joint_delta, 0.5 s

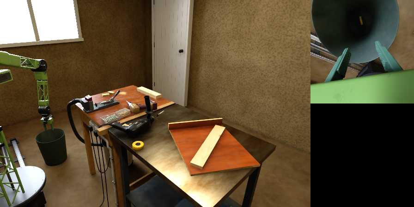R joints -11 104 92 0 -16 1, 627 115 426, 0 0 -100, 19 -98 0, 67. Torso joints 952. Base. Camera -949 -1485 1589, 89 22 -41, 24 -97 0

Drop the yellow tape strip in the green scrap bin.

R499444618501438500503
